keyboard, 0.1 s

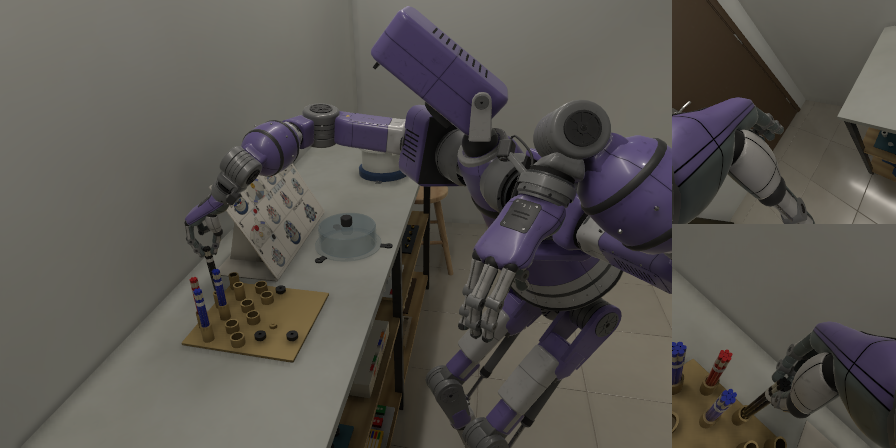R -339 564 1023, 0 100 0, -100 0 8, 9, tips 15 35 124, 25 60 125, 6 59 125, -10 43 55. L 175 391 525, 0 100 0, 75 0 66, 96, tips 15 12 123, 21 -106 124, 4 -106 125, -13 -107 122. Base. Camera 731, -3 45 89, 100 7 0

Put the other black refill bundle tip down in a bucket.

R> r17 w2 x9 index 0 -1 -1 middle 0 -1 0
